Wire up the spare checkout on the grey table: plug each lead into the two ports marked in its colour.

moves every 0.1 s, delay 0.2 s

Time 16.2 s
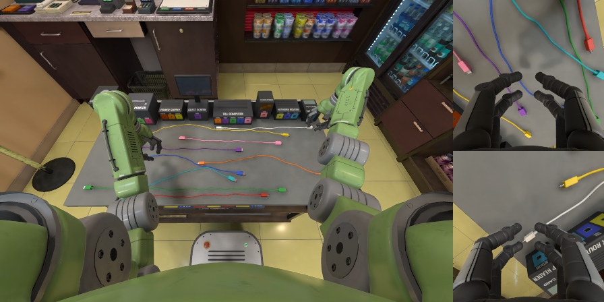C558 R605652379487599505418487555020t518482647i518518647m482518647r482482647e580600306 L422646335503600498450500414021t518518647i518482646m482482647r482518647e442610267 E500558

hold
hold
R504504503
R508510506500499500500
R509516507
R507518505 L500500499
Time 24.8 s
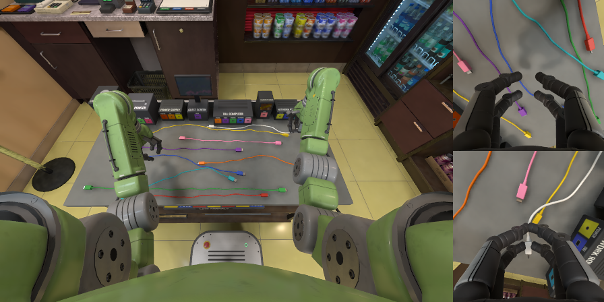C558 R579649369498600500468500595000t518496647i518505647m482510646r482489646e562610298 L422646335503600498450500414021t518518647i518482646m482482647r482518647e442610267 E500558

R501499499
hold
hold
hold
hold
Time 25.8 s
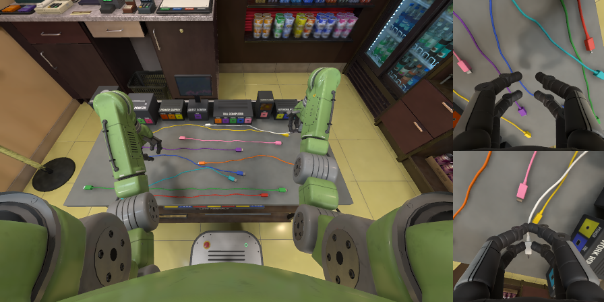C558 R579649369498600500468500595000t518496647i518505647m482510646r482489646e563610298 L422646335503600498450500414021t518518647i518482646m482482647r482518647e442610267 E500558

B501536500
B501544500
B500551500
B500557501
B500561501
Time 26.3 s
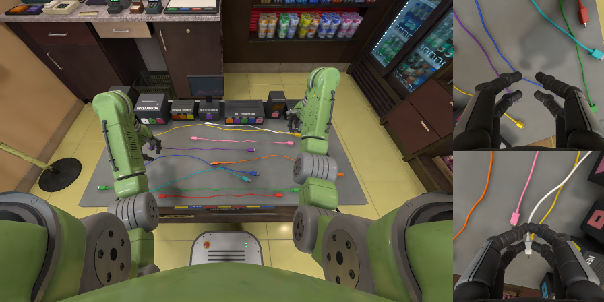C558 R579649369498600500468500595000t518496647i518505647m482510646r482489646e565610298 L421646335503600498450500414021t518518647i518482646m482482647r482518647e444610267 E500558

B501565500
B500568500
B501570500
B500569501
B501568501
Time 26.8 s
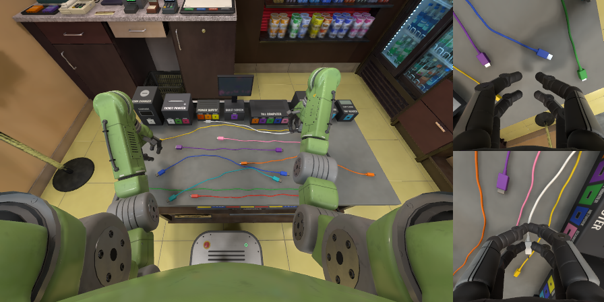C558 R579649369498600500468500595000t518496647i518505647m482510646r482489646e566610298 L422646335503600498450500414021t518518647i518482646m482482647r482518647e445610267 E500558

B500566501
B500562500
B500557500
B501550500
B501544500
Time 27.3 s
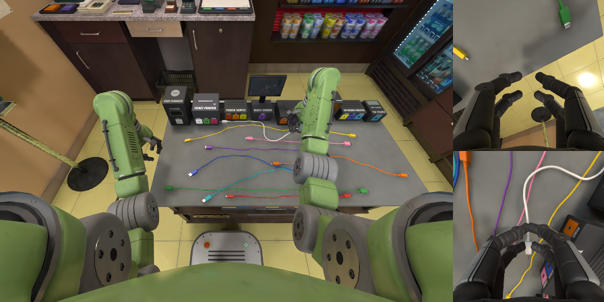C558 R580649369499600500468500595000t518496647i518505647m482510646r482489646e566610298 L422646335503600498450500414021t518518647i518482646m482482647r482518647e445610267 E500558

B500536500
B500528500
B500519500
B500510500
hold
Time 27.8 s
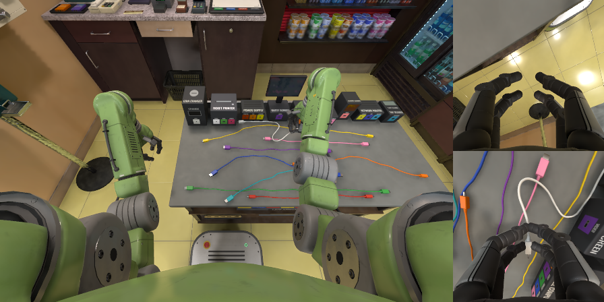C558 R580649369499600500468500595000t518496647i518505647m482510646r482489646e565610298 L422646335503600498450500414021t518518647i518482646m482482647r482518647e444610267 E500558

hold
hold
hold
hold
hold
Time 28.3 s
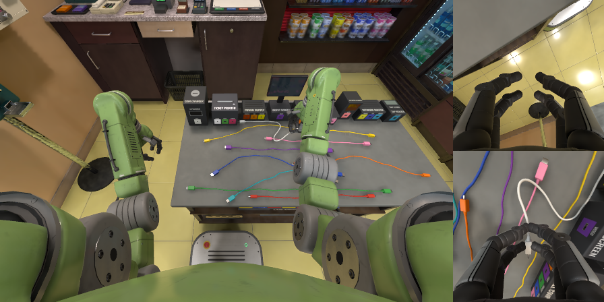C558 R579649369498600500468500595000t518496647i518505647m482510646r482489646e562610298 L421646335503600498450500414021t518518647i518482646m482482647r482518647e441610267 E500558

hold
hold
R500500499
R496500499500498500500
R489501499500496500500
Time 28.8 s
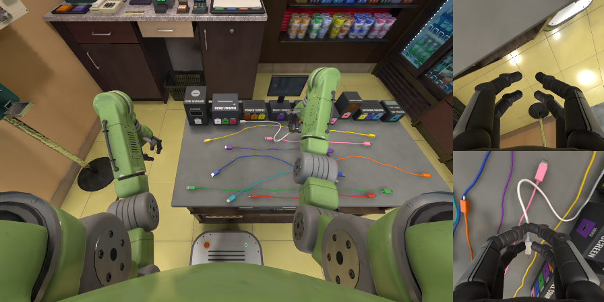C558 R579649369498600500468500595000t518496647i518505647m482510646r482489646e563610298 L422646335503600498450500414021t518518647i518482646m482482647r482518647e442610267 E500558

R477503498500492500500
R465504498500488500500
R455504498500484499500
R449502498501482499500
R448501498500481500500
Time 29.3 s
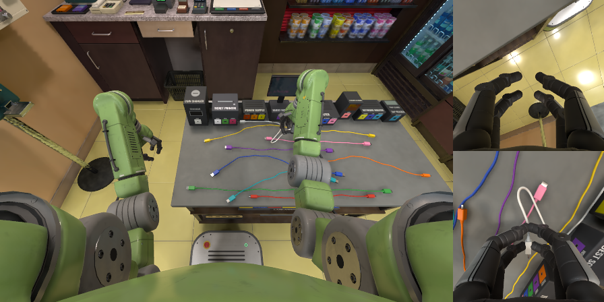C558 R568651369499600499456500590000t518496647i518505647m482510646r482489646e559611297 L422646335503600498450500414021t518518647i518482646m482482647r482518647e442610267 E500558

R448500498500481500500
R448501498500481500500
R449500499500481500500
R449499499500482501500
R449499499501482501500
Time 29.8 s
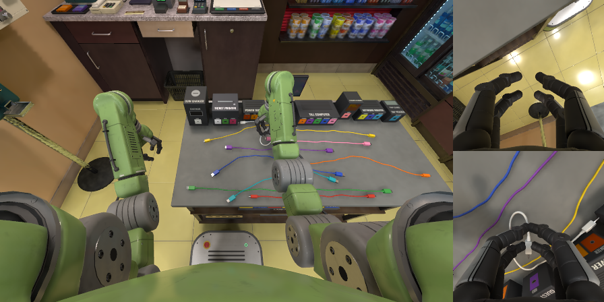C558 R541652368500600500428501570000t518496647i518505647m482510646r482489646e547613295 L422646335503600498450500414021t518518647i518482646m482482647r482518647e442610267 E500558

R449500499501481500500
R449499499501481500500i500458466
R450499499500481500500
R450499499500481501500
R450500500501481501500
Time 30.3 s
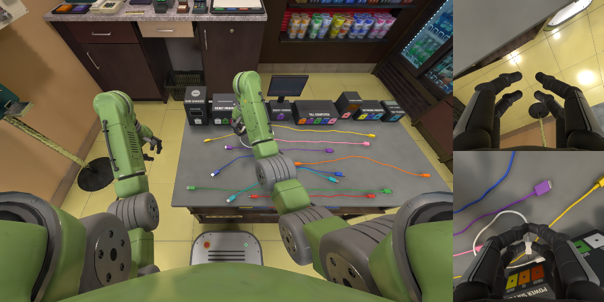C558 R515652369501600500409501542000t518496647i518505647m482510646r482489646e535611297 L422646335503600498450500414021t518518647i518482646m482482647r482518647e442610267 E500558

R453502501501482501500
R461504504501483500500
R472506507501484501500
R485507508501488501500
R496505507501493501500
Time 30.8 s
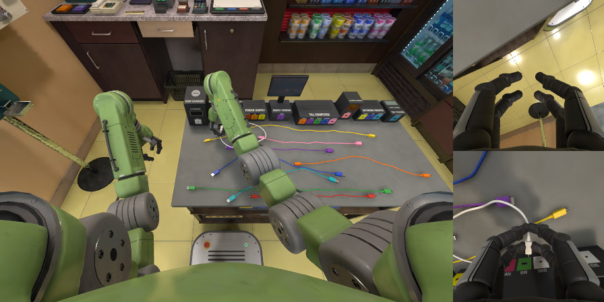C558 R491653370501600501401501510000t518496647i518505647m482510646r482489646e523607301 L422646335503600498450500414021t518518647i518482646m482482647r482518647e442610267 E500558

R501502504
R502501501500499500500
R501500500500499500500
Re501492499
Re502491498
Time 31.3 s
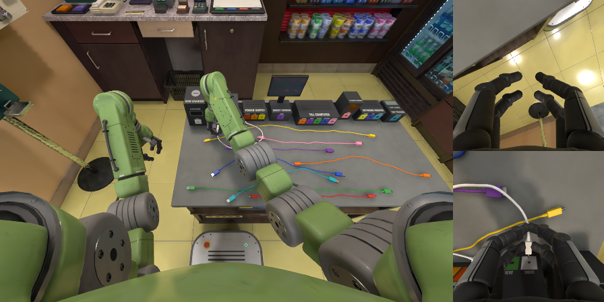C558 R488656373501600501400501500000t518496647i518505647m482510646r482489646e520606303 L422646335503600498450500414021t518518647i518482646m482482647r482518647e442610267 E500558

hold
hold
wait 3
R502499498
hold
R502499499
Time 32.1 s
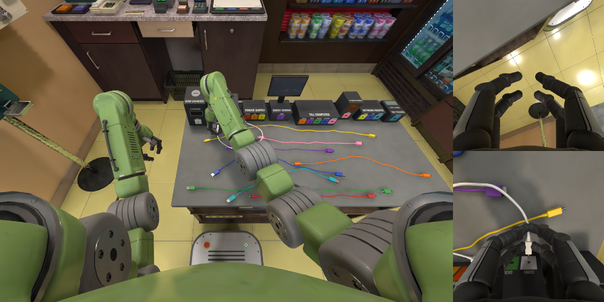C558 R489656373500600501400500500000t518496647i518505647m482510646r482489646e521604303 L422646335503600498450500414021t518518647i518482646m482482647r482518647e442610267 E500558

hold
hold
hold
R501500502497499500500
R501499505495497501500
R501498508495497501500
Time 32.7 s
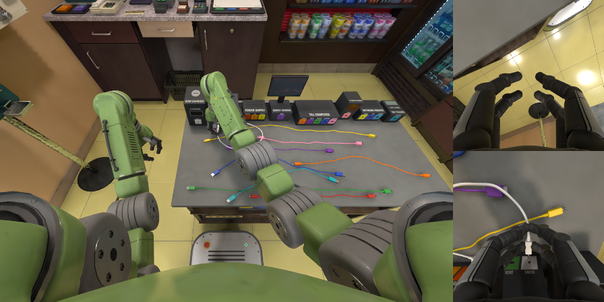C558 R489656373501600501400501500000t518496647i518505647m482510646r482489646e521604303 L422646335503600498450500414021t518518647i518482646m482482647r482518647e442610267 E500558

R501499507497498500500
R501499505
R502499503500500500500
R501498503
R501498504
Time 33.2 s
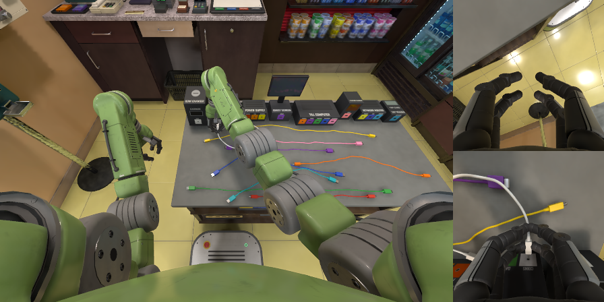C558 R489656376501600494400500496000t518496647i518505647m482510646r482489646e520597309 L422646335503600498450500414021t518518647i518482646m482482647r482518647e442610267 E500558

R501499504
R501499504
R501499505
R501498505
R501498505
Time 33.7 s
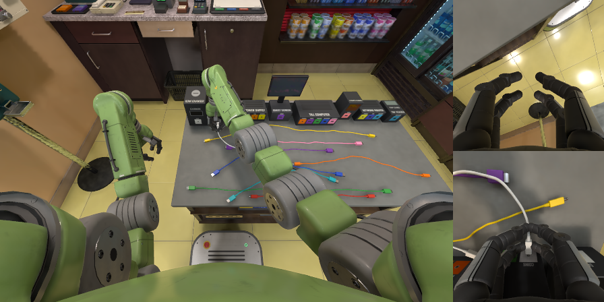C558 R489656379500600494400500497000t518496647i518505647m482510646r482489646e519595312 L422646335503600498450500414021t518518647i518482646m482482647r482518647e442610267 E500558

R501497506
R501498507
R501497507
R502497508
R502497509
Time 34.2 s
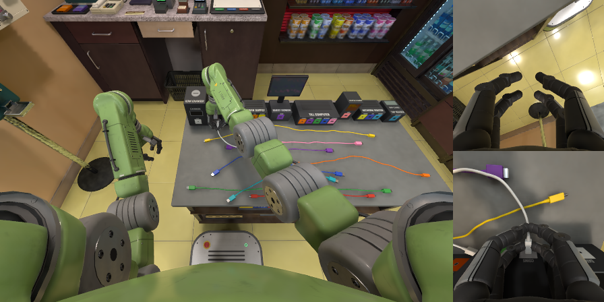C558 R489656381500600493400500497000t518496647i518505647m482510646r482489646e519591315 L422646336503600498450500414021t518518647i518482646m482482647r482518647e442610268 E500558

hold
hold
hold
R501497505
R501498501
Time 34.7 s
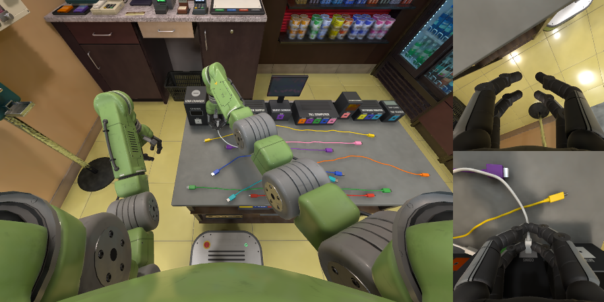C558 R489656382500600493400500497000t519496647i518505647m482510646r482489646e518589317 L422646336503600498450500414021t518518647i518482646m482482647r482518647e442610269 E500558

R501499498
R501499496
R500499496
R500499496
hold
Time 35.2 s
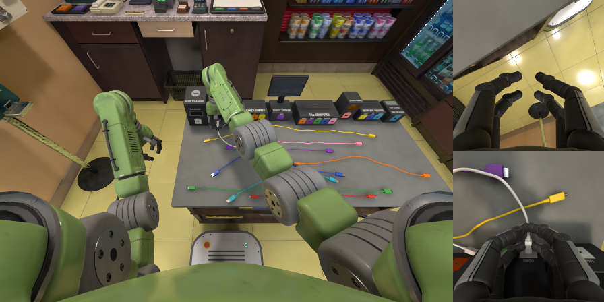C558 R489655380500600494400500497000t518496647i518505647m482510646r482489646e519593313 L422646335503600498450500414021t518518647i518482646m482482647r482518647e442610267 E500558

hold
R501499499t500530479i500458467m500459471r500543470
R501499501t500521486i500469478m500468481r500533480
Rt500502496i500493494m500490495r500512494
R501498499t500487500i500511500m500506501r500495500
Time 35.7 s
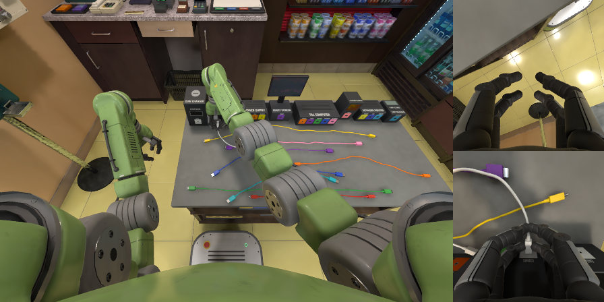C558 R489655380500600494400500497000t518496647i518505647m482510646r482489646e519593312 L422646335503600498450500414021t518518647i518482646m482482647r482518647e442610267 E500558

R501497498t500485501i500513501m500509501r500493501
R500496497m500509500r500493500
R501494495t500495500m500506500
R502492493i500503500m500501500r500498500
R509488491500498500500t500501500
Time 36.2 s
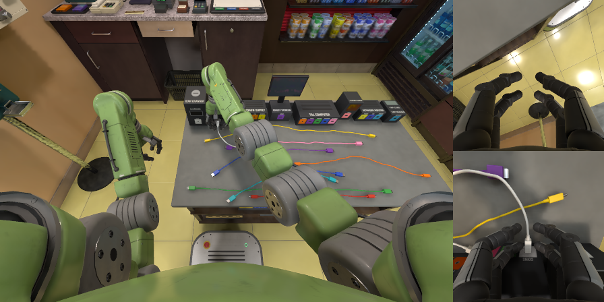C558 R489654380500600494400500497019t518481647i518516647m482519646r482482647e519593312 L422646335503600498450500414021t518518647i518482646m482482647r482518647e442610267 E500558

R518483491499496500500r500501500
R533483494499492500500
R545486496498489500500
R552491497498488500500
R553493498498487499500
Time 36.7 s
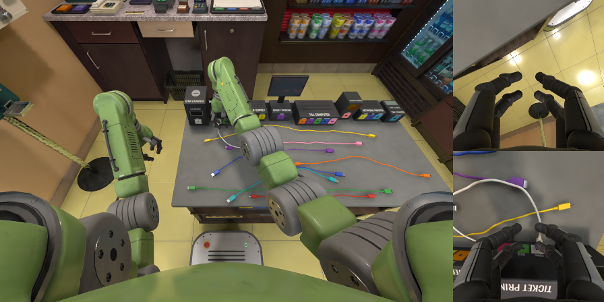C558 R498648377501600494401500488020t518482647i518518647m482519647r482481647e523595309 L422646335503600498450500414021t518518647i518482646m482482647r482518647e442610267 E500558

R554497498498487499500
R553500498498487499500
R552503498498487499500
R549503498499488499500
R537503498499491499500
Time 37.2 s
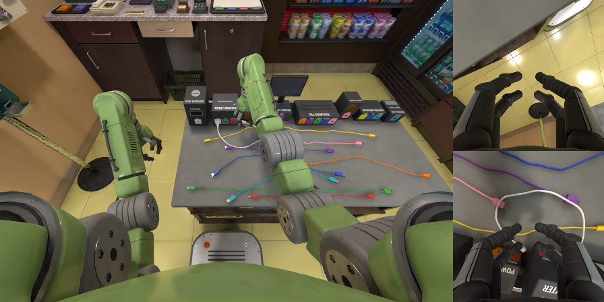C558 R525646377503600491406499466020t518482647i518518647m482519647r482481647e536595307 L422646335503600498450500414021t518518647i518482646m482482647r482518647e442610267 E500558

R524502498500494499500
R512501499
R505501499
R501499499
R501499499
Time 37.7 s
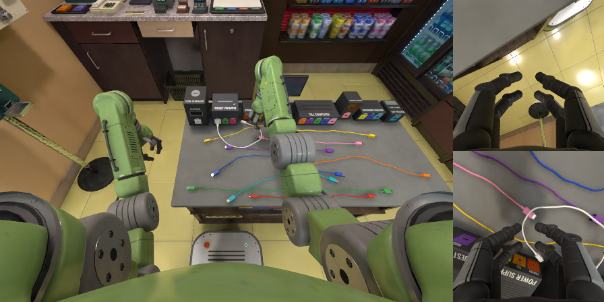C558 R539647376505600491411500455020t518482647i518518647m482519647r482481647e543595305 L422646335503600498450500414021t518518647i518482646m482482647r482518647e442610267 E500558

R501499499500499500500
hold
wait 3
R500500498
hold
Re499490502
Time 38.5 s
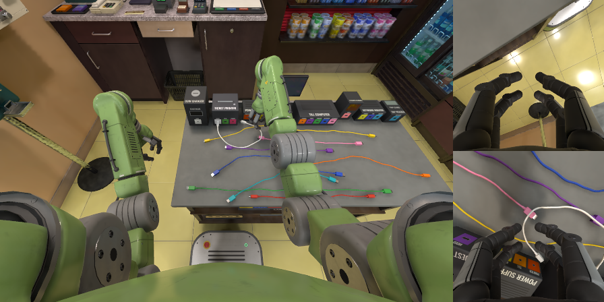C558 R539647376505599491411500454020t518482647i518518647m482519647r482481647e543595305 L422646335503600498450500414021t518518647i518482646m482482647r482518647e442610267 E500558

Re499490502
hold
hold
R502505500500503500500
R504512502500505500500
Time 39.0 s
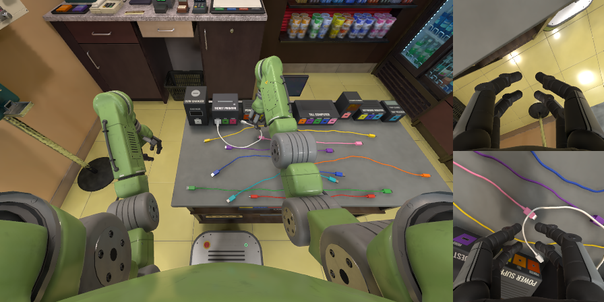C558 R539647376505599491411500454020t518482647i518518647m482519647r482481647e543594305 L422646335503600498450500414021t518518647i518482646m482482647r482518647e442610267 E500558

R506518503501505501500
R506521503502505501500
R504521502501504501500
R502519500
R501514499501501500500
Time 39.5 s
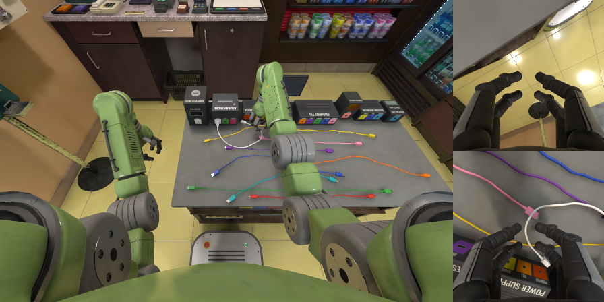C558 R541654378504600491408500461020t518482647i518518647m482519647r482481647e544598306 L422646335503600498450500414021t518518647i518482646m482482647r482518647e442610267 E500558

R501509499
R501503499
hold
hold
Rt500505500i500495500m500495500r500505500
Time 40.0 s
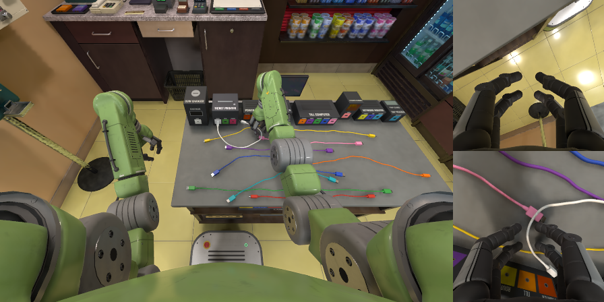C558 R542661378503600492407500463020t518482647i518518647m482519647r482481647e545602306 L422646335503600498450500414021t518518647i518482646m482482647r482518647e442610267 E500558

hold
Rt500505500i500495500m500495500r500505500
Rt500505500i500495500m500495500r500505500
Rt500505500i500495500m500495500r500505500
Rt500505500i500495500m500495500r500505500
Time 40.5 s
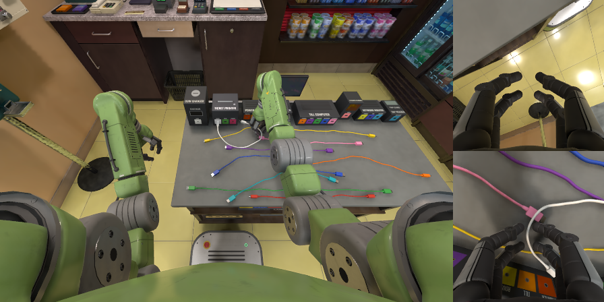C558 R542661378503600492407500463011t518486647i518514647m482514647r482486647e545602306 L422646335503600498450500414021t518518647i518482646m482482647r482518647e442610267 E500558

Rt500505500i500494500m500495500r500505500
Rt500505500i500494500m500495500r500505500
Rt500506500i500493500m500494500r500506500
Rt500508499i500492499m500493499r500507499
Rt500504498i500496498m500492499r500508499
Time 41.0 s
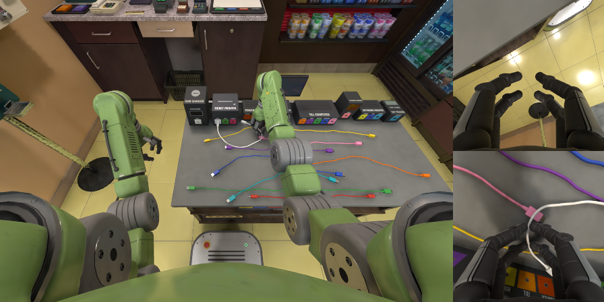C558 R542661378503600492407500463001t518492648i518509648m482509647r482491647e545602306 L422646335503600498450500414021t518518647i518482646m482482647r482518647e442610267 E500558

Rt500512495i500485493m500487494r500513494
Rt500524487i500467481m500470482r500530482
Rt500534478i500454467m500457467r500543467
Rt501535476i500451462m500454463r500546463
Ri500452462
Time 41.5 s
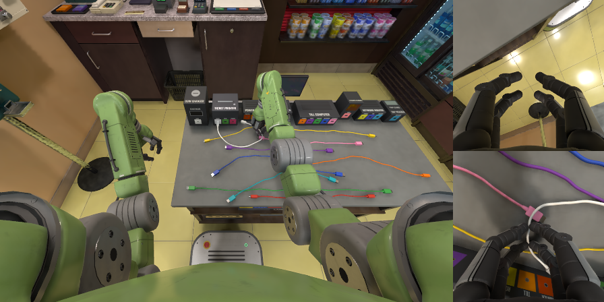C558 R542661378503600492407500463000t518494648i518509649m482507648r482492649e545602306 L422646335503600498450500414021t518518647i518482646m482482647r482518647e442610267 E500558

hold
Rt500535476
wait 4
R500497498
R501494496501500500500
R502489492502501501500
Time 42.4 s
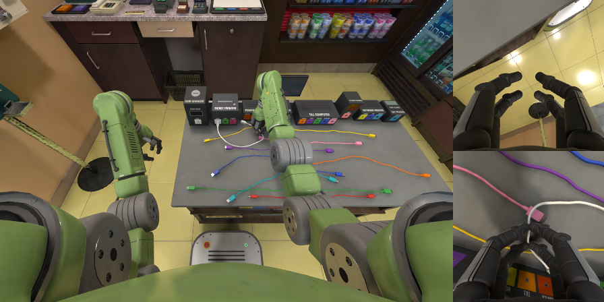C558 R542661378503600492407500463000t518494648i518507648m482507648r482494648e545602306 L422646335503600498450500414021t518518647i518482646m482482647r482518647e442610267 E500558

R502484487504503502500
R500482480506505502500
R498484473506508502500
R495488469505510502500
R491493468503512501500
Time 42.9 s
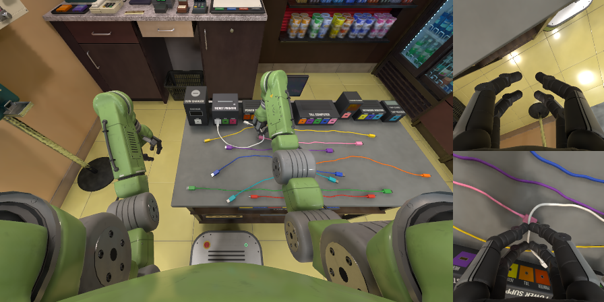C558 R542654372501600499405500468000t518494648i518507648m482507648r482494648e546604298 L422646335503600498450500414021t518518647i518482646m482482647r482518647e442610267 E500558

R487498468500514500500e496506472 Le500501501
R485503469498515500500
R485508471496514500500
R486512474495513500500
R489514480495510500500
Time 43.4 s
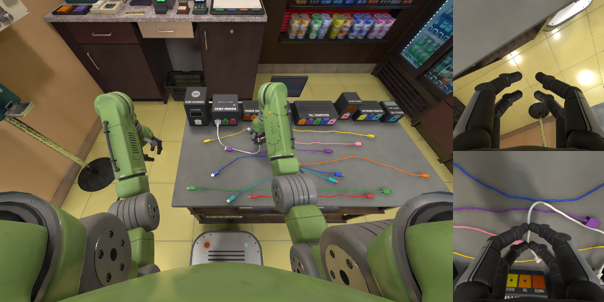C558 R536654357500600502400500490000t518494648i518507648m482507648r482494648e545611282 L422647335503600498450500414021t518518647i518482646m482482647r482518647e442611267 E500558

R492516486496508500500
R495513491496505500500
R498508495
hold
hold
